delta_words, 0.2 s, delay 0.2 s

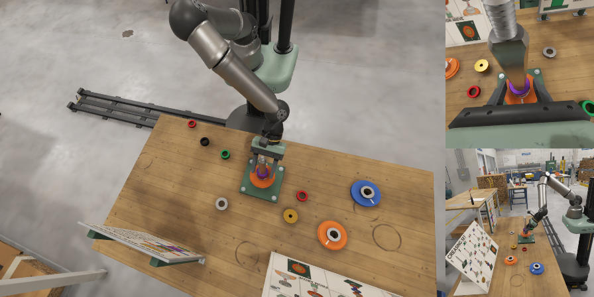R 22 754 261, -25 73 -64, -93 0 37, 56. Base. Camera 1632, -15 89 43, 99 16 0

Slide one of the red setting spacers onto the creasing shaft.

R right 22 up 13 away 30 ccw 1 open 8 B500500500
